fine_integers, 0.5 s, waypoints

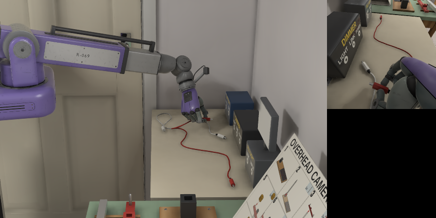R 691 -24 36, 54 -2 -84, -42 -87 -25, 0, tips 19 37 104, 19 59 104, 7 32 70, -8 29 64, -17 31 56. Base. Camera 166 -1605 720, 21 91 -36, 97 -22 0
69100,-2381,3592,-28035,7394,-8277,0,1864,3715,10402,1901,5908,10379,693,3237,7001,-785,2906,6386,-1703,3126,5621,0,0,0

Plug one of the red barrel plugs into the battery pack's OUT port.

75267,4220,3107,-27516,3793,-8260,0,2014,4726,9855,2073,5011,9852,690,3247,7006,-810,2937,6245,-1654,3128,5710,14,-1,0
